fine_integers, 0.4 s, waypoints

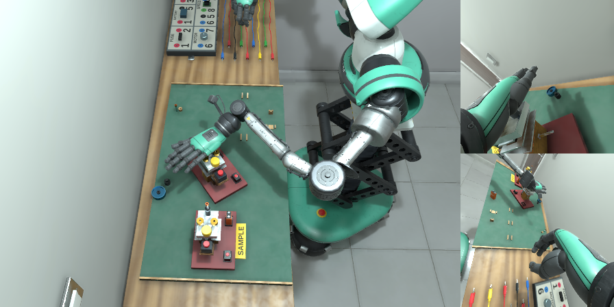R 455 -184 243, 0 0 -100, 50 86 0, 19, tips 15 30 124, 24 64 125, 6 64 125, -10 40 66, -22 39 59. L 626 315 90, 36 30 -88, -67 -57 -47, 29, tips 55 -104 74, 26 -143 97, 4 -153 102, -18 -145 97, -40 -122 85. Base. Camera 484 1014 1157, 2 -57 -82, -100 -2 0
45510,-18420,24306,-8159,-30324,-59,1900,1491,2984,12429,2358,6375,12521,630,6392,12481,-981,4000,6584,-2174,3868,5925,62556,31486,9020,-24346,11264,-2817,2916,5526,-10400,7440,2645,-14310,9691,423,-15320,10205,-1796,-14484,9745,-3962,-12242,8484,0,0,0

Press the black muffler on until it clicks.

45552,-18405,24261,-8157,-30317,-52,1956,1488,2935,12344,2498,6395,12523,628,6350,12479,-987,4052,6528,-2154,3861,5920,62556,31486,9020,-24364,11339,-2856,3007,5525,-10405,7433,2641,-14312,9688,440,-15304,10220,-1800,-14484,9743,-3959,-12243,8481,-4,-15,-3
